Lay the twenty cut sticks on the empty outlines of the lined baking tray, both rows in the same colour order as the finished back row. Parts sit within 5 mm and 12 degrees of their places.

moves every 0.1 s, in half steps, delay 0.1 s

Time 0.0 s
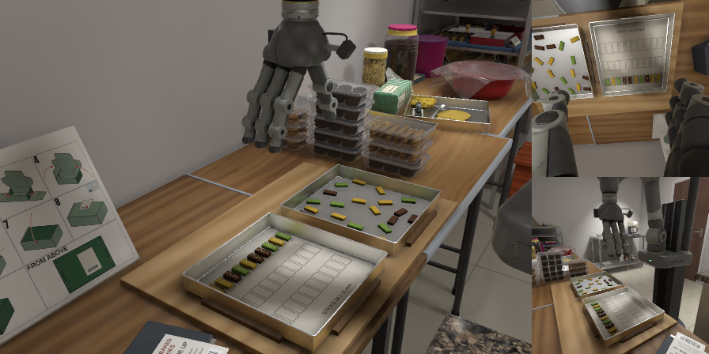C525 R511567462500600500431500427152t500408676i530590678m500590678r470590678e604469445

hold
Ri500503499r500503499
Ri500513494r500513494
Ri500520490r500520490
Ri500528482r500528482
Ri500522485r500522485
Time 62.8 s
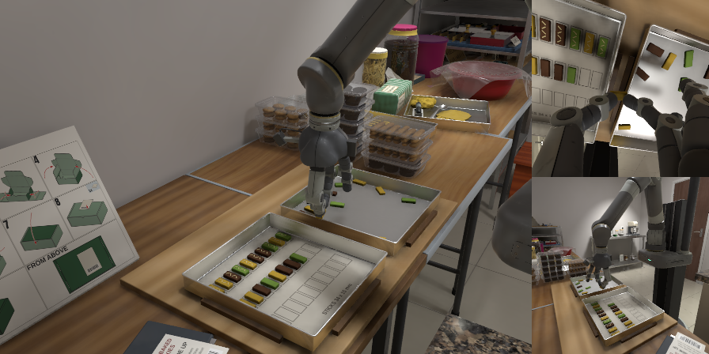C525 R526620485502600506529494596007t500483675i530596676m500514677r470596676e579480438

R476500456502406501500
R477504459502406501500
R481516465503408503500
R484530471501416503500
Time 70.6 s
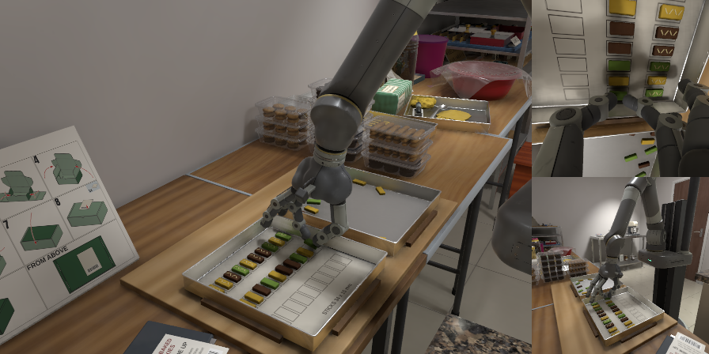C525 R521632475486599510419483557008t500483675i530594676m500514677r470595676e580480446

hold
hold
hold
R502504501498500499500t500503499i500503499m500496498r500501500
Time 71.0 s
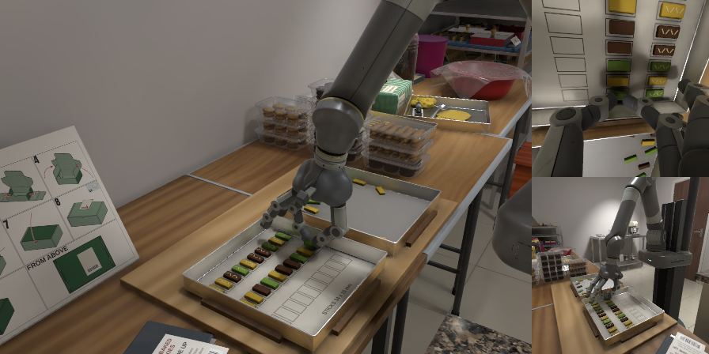C525 R521632475485598511420482557008t500483675i530594676m500514677r470596675e579481446

Rt500498500i500512494m500502500r500510495
R500498500t500493501i500522488m500508501r500521488
R500486500t500491500i500521487m500510501r500523485
R504462502499500497500i500516489m500508501r500517488
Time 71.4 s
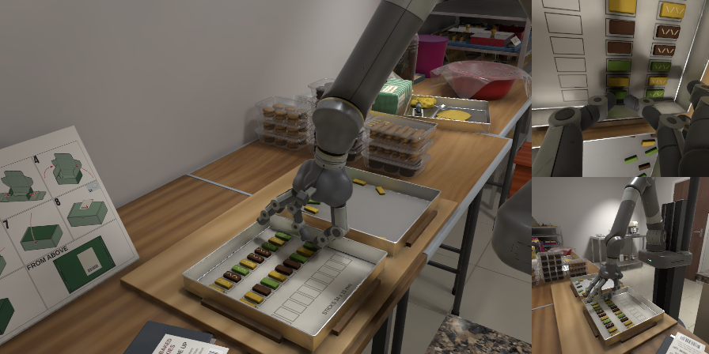C525 R521632475485598510420482557014t500480676i530610668m500518677r470611668e579481447

R510442507498500495500t500496500i500512491r500510491
R527442523495504487500
R546458540492508479500
R567480561488512468500r500502499
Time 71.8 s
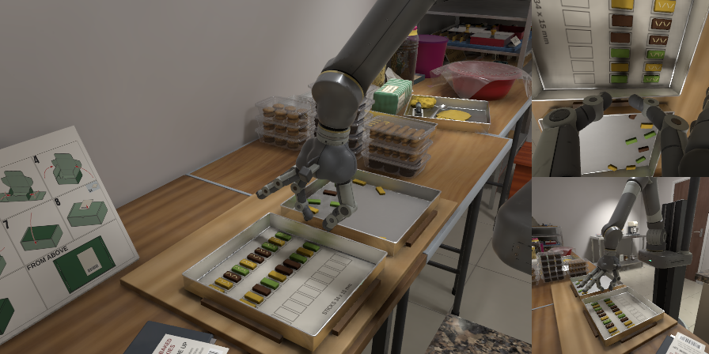C525 R525621478492599508420489559025t500475676i530624657m500523678r470623658e587476446

R585496575485516460500
R587506576483516460500
R579510568484514462500
R559510550488510473500
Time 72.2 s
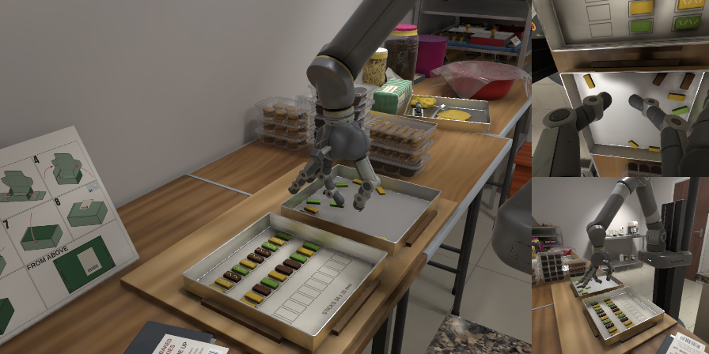C525 R543620493519598496427517567026t500474676i530625657m500523678r470625657e585479454

R536508532494508484500
R518506514
hold
R500500500501500498500
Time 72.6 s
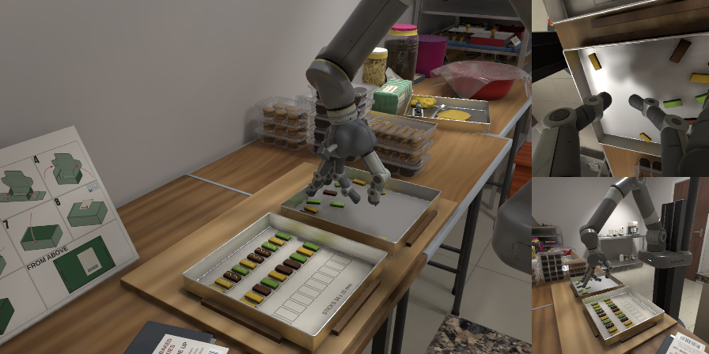C525 R550622499529595491433527569026t500474676i530625657m500523678r470625657e580483460

hold
hold
R500522500
R500542500
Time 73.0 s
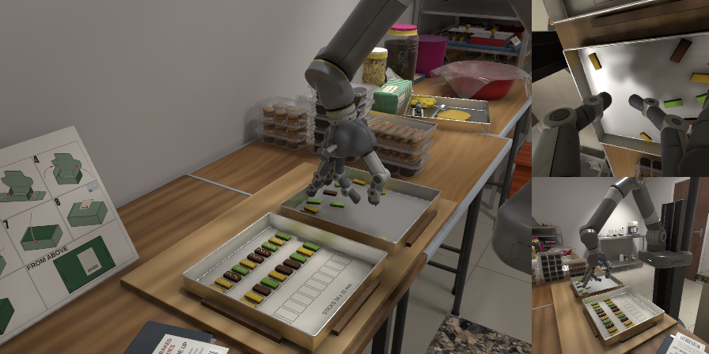C525 R550622499529595491433527569026t500474676i530625657m500523678r470625657e580483460

R500542500
R503530499
R509514491
R513504480
